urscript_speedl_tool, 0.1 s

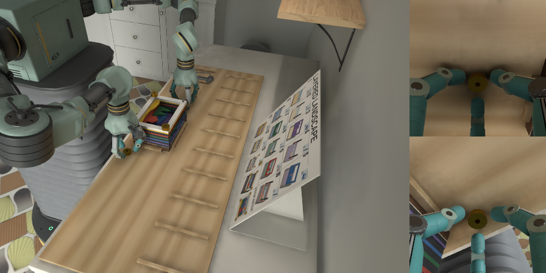R -223 651 673, -1 100 -1, -97 -1 -23, 36, tips 0 -26 147, 22 13 146, -22 13 147. L -51 650 933, 0 100 0, 24 0 -97, 36, tips 0 26 147, 22 -13 146, -23 -13 146. Base. Camera 1499, 2 66 75, 100 -3 0

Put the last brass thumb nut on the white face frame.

speedl(in_tool([0.000, 0.000, 0.000, 0.00, 0.00, 0.00]), a=5) # right
rq_move(190) # right
set_thumb([0.000, 0.000, 0.000]) # right
set_index([0.000, 0.000, 0.000]) # right
set_middle([0.000, 0.000, 0.000]) # right
speedl(in_tool([0.000, 0.000, 0.000, 0.00, 0.00, 0.00]), a=5) # left
rq_move(190) # left
set_thumb([0.000, 0.000, 0.000]) # left
set_index([0.000, 0.000, 0.000]) # left
set_middle([0.000, 0.000, 0.000]) # left
set_base([0.000, 0.000, 0.00])
